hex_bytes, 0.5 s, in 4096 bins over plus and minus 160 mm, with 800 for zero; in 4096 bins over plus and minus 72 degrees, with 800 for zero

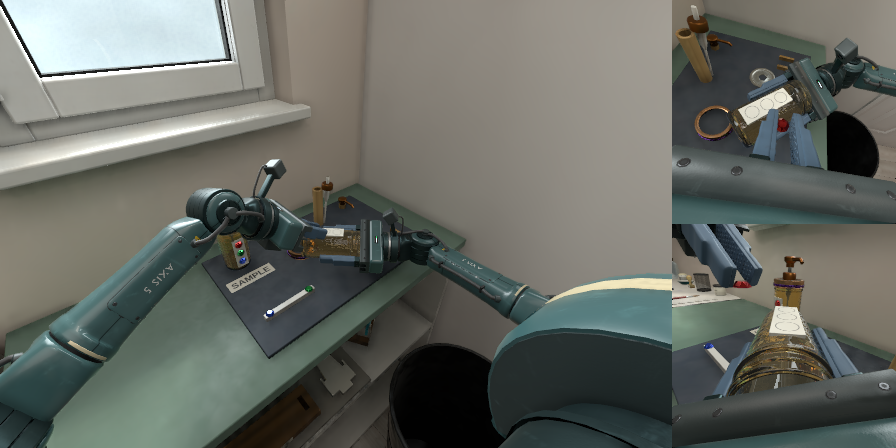R -20 412 493, -100 2 8, 7 -28 96, 65. L -38 340 448, 61 58 54, 66 0 -75, 15. Base. Head -31 36. Camera 501, 0 59 81, 100 0 0

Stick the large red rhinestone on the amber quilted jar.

8008008008008008007888427D88B6800800800FF7800800800800800
